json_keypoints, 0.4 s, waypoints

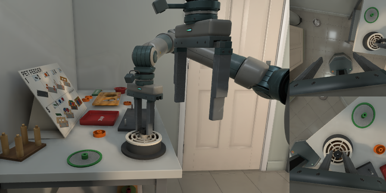R 569 -315 77, 0 0 -100, 47 -88 0, 41. L 562 -12 248, 0 0 -100, 0 -100 0, 128. Camera 816 370 366, -33 -92 -22, -94 34 1
{"right": {"points": [569.0, -316.0, 197.5, 554.7, -288.4, 77.6, 583.8, -342.4, 77.4]}, "left": {"points": [562.3, -12.1, 368.1, 562.1, -85.8, 247.9, 561.9, 62.2, 248.2]}}

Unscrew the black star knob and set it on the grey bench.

{"right": {"points": [568.7, -315.8, 199.1, 562.4, -284.9, 79.2, 575.3, -345.6, 78.9]}, "left": {"points": [561.8, -11.7, 368.1, 561.8, -85.6, 248.0, 561.6, 62.4, 248.1]}}
